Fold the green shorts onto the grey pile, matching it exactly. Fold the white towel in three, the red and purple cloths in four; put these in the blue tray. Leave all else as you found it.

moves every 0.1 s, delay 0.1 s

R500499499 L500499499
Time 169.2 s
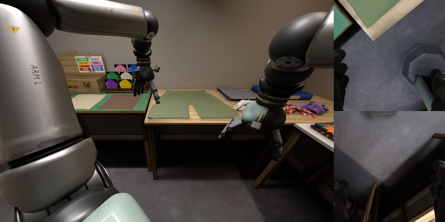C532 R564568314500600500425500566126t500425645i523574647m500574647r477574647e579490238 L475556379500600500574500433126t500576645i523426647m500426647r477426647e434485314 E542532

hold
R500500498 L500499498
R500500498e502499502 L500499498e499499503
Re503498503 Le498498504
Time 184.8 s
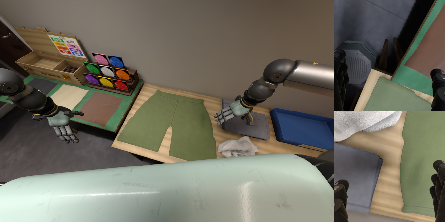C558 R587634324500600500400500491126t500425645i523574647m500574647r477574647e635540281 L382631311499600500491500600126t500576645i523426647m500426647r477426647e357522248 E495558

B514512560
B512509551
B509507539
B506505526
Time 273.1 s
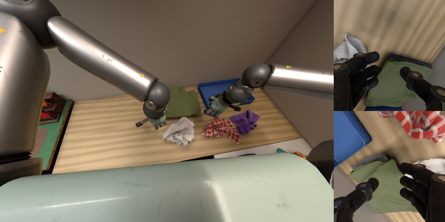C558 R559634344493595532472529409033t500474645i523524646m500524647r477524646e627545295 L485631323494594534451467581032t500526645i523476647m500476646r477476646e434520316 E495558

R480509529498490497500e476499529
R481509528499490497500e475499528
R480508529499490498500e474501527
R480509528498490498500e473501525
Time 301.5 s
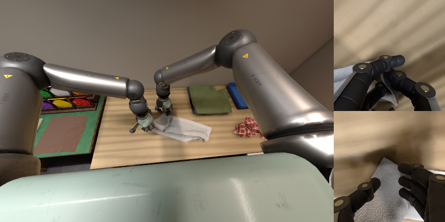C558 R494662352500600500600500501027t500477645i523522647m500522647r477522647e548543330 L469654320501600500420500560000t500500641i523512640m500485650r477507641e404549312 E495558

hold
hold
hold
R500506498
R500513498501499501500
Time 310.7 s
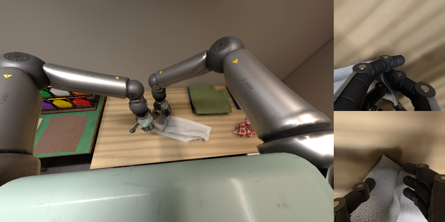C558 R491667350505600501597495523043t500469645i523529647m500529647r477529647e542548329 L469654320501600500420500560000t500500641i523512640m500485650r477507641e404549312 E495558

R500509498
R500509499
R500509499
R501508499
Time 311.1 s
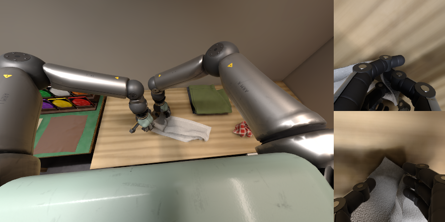C558 R490671350505600501597495523042t500469645i523529647m500529647r477529647e540551328 L469654320501600500420500560000t500500641i523512640m500485650r477507641e404549312 E495558

R501505499
hold
hold
Rm500500499
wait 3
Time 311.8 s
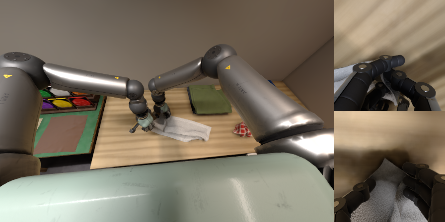C558 R490672350505600501597495523042t500469645i523529647m500529646r477529647e540552328 L469654320501600500420500560000t500500641i523512640m500485650r477507641e404549312 E495558

R501501499r500501500
R501502499
R501502499
hold
R501502499m500500501
Rr500501501
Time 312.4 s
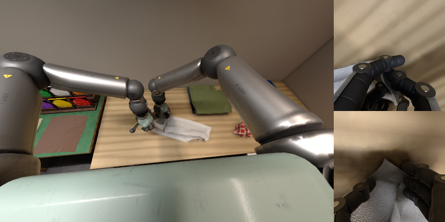C558 R490673350505600501597495523042t500469645i523529647m500529647r477528646e540553329 L469654320501600500420500560000t500500641i523512640m500485650r477507641e404549312 E495558

R501502499
hold
Rr500502501
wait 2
Rt500502500i500497500m500497500r500499501
R501503499t500505500i500494500m500495500r500496501
Rm500495500
R500502499t500505500i500494500m500495500r500495500
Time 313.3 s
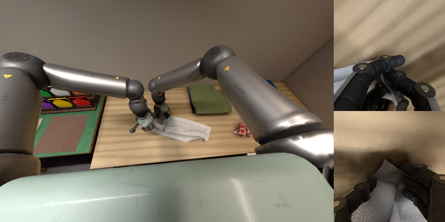C558 R491673350506600501597494523036t500472645i523525647m500526647r477527647e539553329 L469654320501600500420500560000t500500641i523512640m500485650r477507641e404549312 E495558

Rt500505500i500494500m500494500r500495500
Rt500505500i500494500r500495500
Rt500505500i500494500m500494500r500495500
Rt500505500i500494500m500494500r500495500
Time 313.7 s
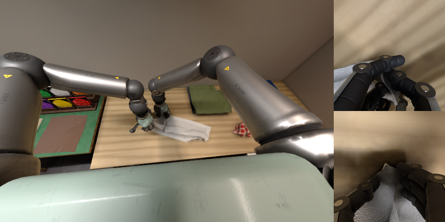C558 R491673350506600501597494523027t500477645i523518647m500522647r477524646e539553328 L469654320501600500420500560000t500500641i523512640m500485650r477507641e404549312 E495558

Rt500505500i500494500m500494500
Rt500505500i500494500m500494500r500495500
Rt500505500i500494500m500494500
Rt500505500i500494500m500494500
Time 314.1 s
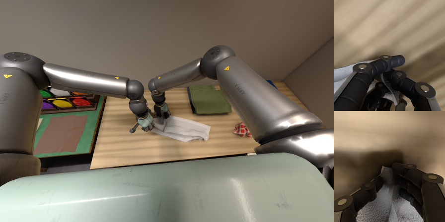C558 R491673350506600501597494523017t500483645i523511647m500517647r477521646e539553328 L469654320501600500420500560000t500500641i523512640m500485650r477507641e404549312 E495558

Rt500505500i500494500m500494500r500496501
Rt500505500i500494500m500493500
Rt500505500i500494499m500493499r500496500
Rt500505500i500494499m500493499r500495500
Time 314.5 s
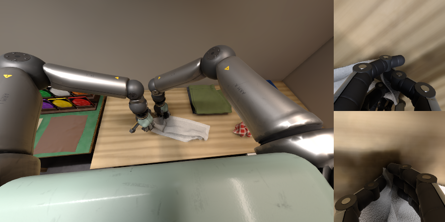C558 R491673350506600501597494523007t500487645i523505647m500512648r477519647e539553329 L469654320501600500420500560000t500500641i523512640m500485650r477507641e404549312 E495558

R499502498t500506500m500492499r500495500
Rt500506499m500497499 Lm500526489
Rt500509496i500495498m500493497r500497499
R499503498t500519490i500489495m500487494r500491497
Rt500527484i500484492m500481492r500486495
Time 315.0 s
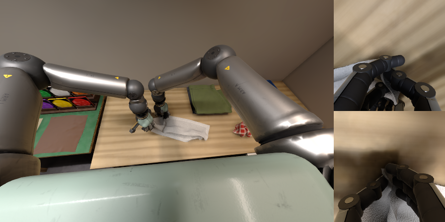C558 R491673350506600501597494523004t500490646i523502647m500511648r477515646e539553328 L469654320501600500420500560000t500500641i523512640m500485650r477507641e404549312 E495558

Rt500528483i500484492m500481492r500486495
Rt500527484
Rr500494498
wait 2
R500503498
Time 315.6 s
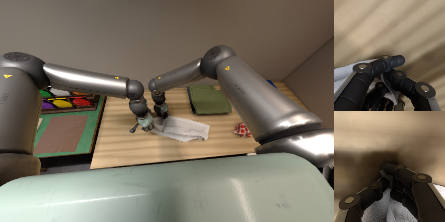C558 R490673350505600501597494523003t500491645i523500646m500512648r477507644e539553329 L469654320501600500420500560000t500500641i523512640m500485650r477507641e404549312 E495558

hold
R500502498
hold
hold
R500503498
hold
hold
R500502498
hold
R500503498
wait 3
R500502498
hold
R500503498
hold
hold
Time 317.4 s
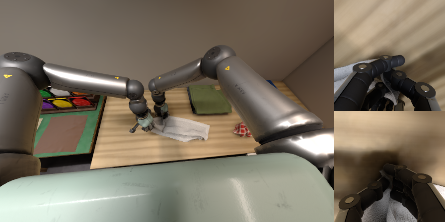C558 R490673350505600501597494523003t500491645i523500646m500512648r477507644e540553329 L469654320501600500420500560000t500500641i523512640m500485650r477507641e404549312 E495558

R502494500500504501500
R505488500500508502500
R506485501500510503500
R506483501500510503500m500480491
R506481502500511502500m500479491
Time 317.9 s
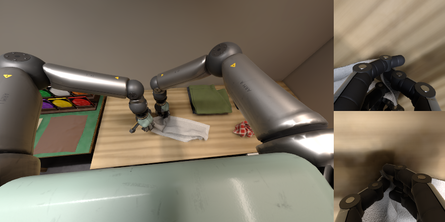C558 R492668351503600500599497511002t500493644i523499646m500512648r477504643e546549329 L469654320501600500420501560000t500500641i523512640m500485650r477507641e404549312 E495558

R506482501500511502500
R506482501500510502500
R506484502500509502500
R504490501499506501500
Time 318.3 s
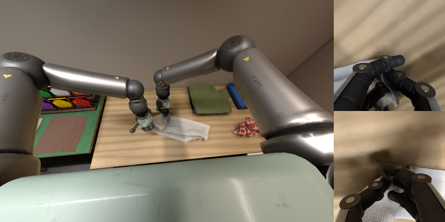C558 R494661352500600501600500496002t500493644i523499646m500512648r477503642e553545330 L469653320501600500420500560000t500500641i523512640m500485650r477507641e404549312 E495558

hold
hold
hold
hold
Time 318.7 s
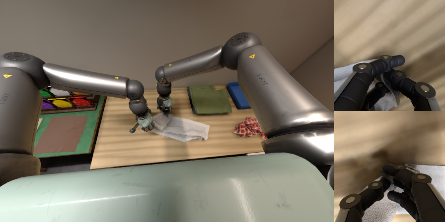C558 R495659352499600500600501492002t500493644i523499646m500512648r477503642e553545330 L469654320501600500420500560000t500500641i523512640m500485650r477507641e404549312 E495558

hold
hold
R501500499
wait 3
R503488504503505501500 L498490507503503501500
R505478508506510502500 L496480515506507502500
